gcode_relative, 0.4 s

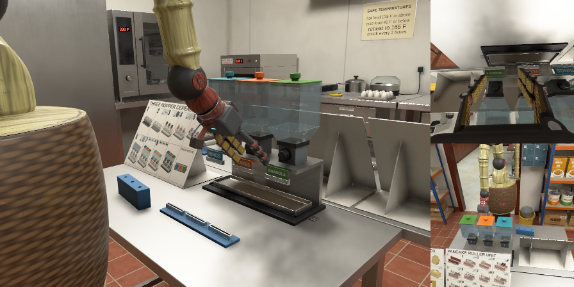R 542 -218 191, 66 -19 -72, 27 96 -1, 80. Base. Camera -208 -598 435, 81 53 -24, 54 -84 -2

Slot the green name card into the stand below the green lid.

G91 G1 X-33.4 Y67.9 Z46.3 A-0.9 B-4.4 C0.5 S128.4
